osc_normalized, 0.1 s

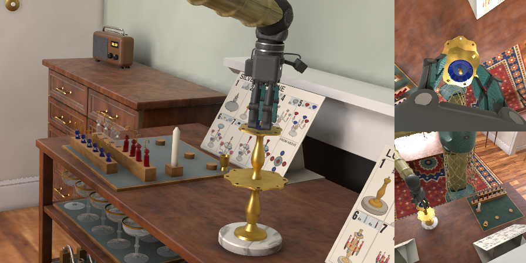R 745 -558 306, 0 0 -100, -70 -71 0, 66. Base. Camera -111 -1728 657, 49 83 -26, 87 -49 7

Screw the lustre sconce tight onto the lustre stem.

[0.013, 0.032, 0.070, 0.000, 0.000, 0.000, -0.19, 0.000, 0.000, 0.000]
